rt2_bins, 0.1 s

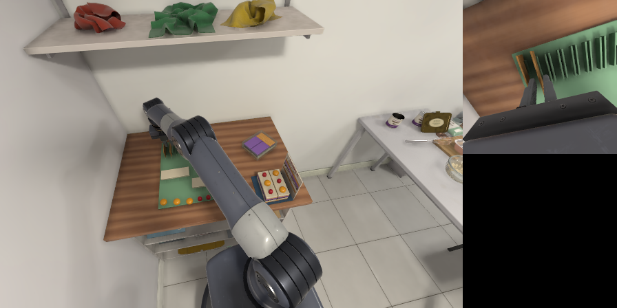R 707 253 63, 11 -1 -99, -8 -100 0, 16. Base. Head -16 50. Camera 16 134 741, 62 -17 -77, -27 -96 0

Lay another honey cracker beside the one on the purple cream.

0 128 128 125 128 128 128 217 128 128 128 128 128
